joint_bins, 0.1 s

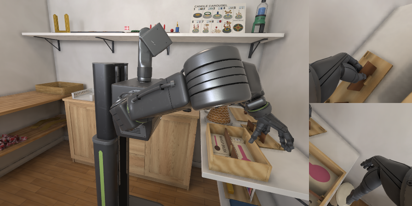R joints 124 35 -114 111 -102 67 -101, 531 -95 165, 0 0 -100, 100 0 0, 81, tips 13 -10 103, 18 89 104, 3 90 105, -11 90 102, -24 88 86. L joints 100 46 -110 79 80 -45 32, 659 266 48, 0 0 -100, -99 15 0, 0, tips 13 -34 105, 17 -49 105, 3 -46 106, -11 -42 103, -23 -43 91. Torso joints 612. Base. Camera 268 -648 422, -24 93 -27, 97 26 4

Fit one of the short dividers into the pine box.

128 128 128 128 128 128 128 255 128 128 128 128 128 128 128 128 128 128 128 128 128 128 128 129 128 129 128 129 126 127 1 128 128 128 128 128 128 128 128 128 128 128 128 128 128 128 128 128 128 128
